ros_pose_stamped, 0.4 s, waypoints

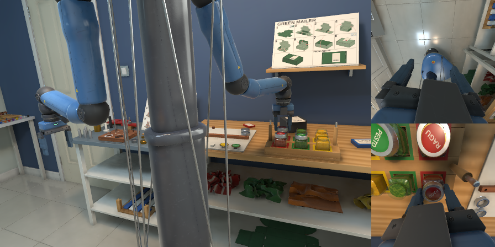R 189 -662 894, 0 -1 -100, 57 82 -1, 54. L 345 375 946, 0 0 -100, 52 -86 0, 94. Base. Camera -803 215 1284, 91 -33 -26, -36 -93 -7
right_pose: {position: {x: 0.1893, y: -0.6625, z: 0.8943}, orientation: {x: 0.299, y: 0.954, z: -0.003, w: 0.001}}
right_gripper: {position: 0.0535}
left_pose: {position: {x: 0.3450, y: 0.3751, z: 0.9456}, orientation: {x: 0.964, y: 0.267, z: 0.000, w: 0.000}}
left_gripper: {position: 0.0940}
base: {forward: 0.0000, left: 0.0000, turn_left: 0.000}

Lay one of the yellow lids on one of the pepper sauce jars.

right_pose: {position: {x: 0.1898, y: -0.6619, z: 0.8970}, orientation: {x: 0.299, y: 0.954, z: -0.002, w: 0.001}}
right_gripper: {position: 0.0662}
left_pose: {position: {x: 0.3452, y: 0.3753, z: 0.9454}, orientation: {x: 0.964, y: 0.267, z: 0.000, w: 0.000}}
base: {forward: 0.0000, left: 0.0001, turn_left: 0.000}
